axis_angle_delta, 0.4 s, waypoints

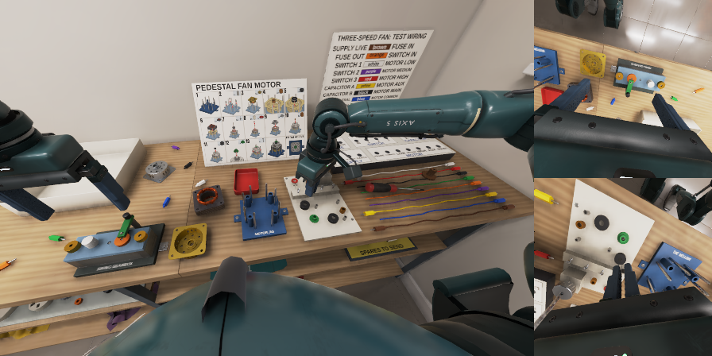R 407 -186 105, 1 0 -100, -60 80 -1, 7. L 333 260 230, 0 0 -100, 0 100 0, 110. Base. Head -10 45. Camera 109 -13 473, 70 -12 -71, -17 -99 0

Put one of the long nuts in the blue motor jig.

right position: -2.5 15.5 3.9; rotation: 0.00 0.00 1.00 20.6; gripper: 0.5
left position: 0.0 0.0 0.0
base: 0.0 0.0 0.0
head: 0.1 0.0
